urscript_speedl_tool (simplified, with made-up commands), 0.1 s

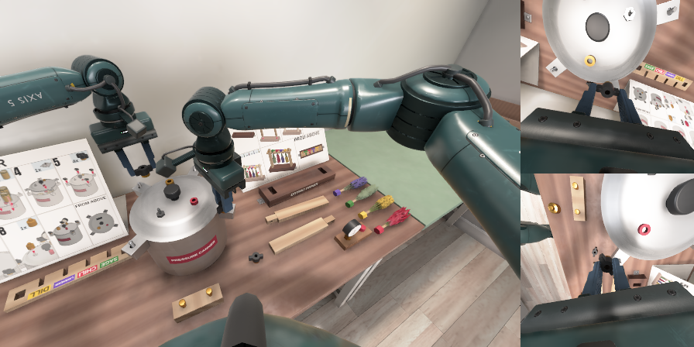R -79 348 306, 0 100 1, -65 -1 76, 19. L -289 323 400, 0 100 0, -80 0 -59, 38. Base. Camera 569, 0 65 76, 100 0 0

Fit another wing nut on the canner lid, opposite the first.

right: speedl(in_tool([-0.001, 0.055, 0.012, 0.04, -0.01, 0.31]), a=5)
right: rq_move(254)
left: speedl(in_tool([-0.032, 0.040, 0.062, 0.01, 0.01, -0.37]), a=5)
left: rq_move(189)
set_base([0.000, 0.000, 0.00])
